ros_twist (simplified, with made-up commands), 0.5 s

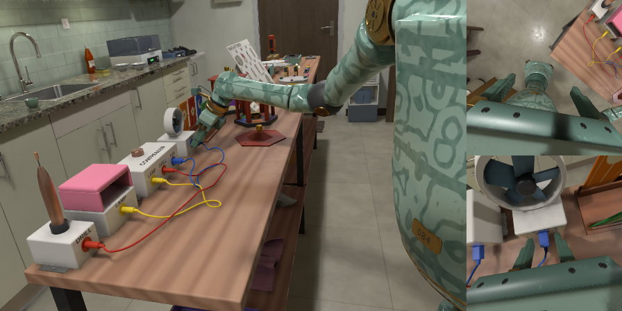R 439 -699 40, 52 -22 -82, -40 -92 -1, 40. L 412 -5 437, 0 0 -100, 0 -100 0, 110. Base. Camera 444 366 406, -10 -92 -37, -99 14 -9

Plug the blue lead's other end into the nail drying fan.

right_twist: {linear: {x: -0.028, y: 0.012, z: 0.062}, angular: {x: 0.01, y: 0.02, z: 0.00}}
right_gripper: {position: 0.040}
left_twist: {linear: {x: 0.000, y: 0.000, z: 0.000}, angular: {x: 0.00, y: 0.00, z: 0.00}}
left_gripper: {position: 0.110}
cmd_vel: {linear: {x: 0.000, y: 0.000}, angular: {z: 0.000}}
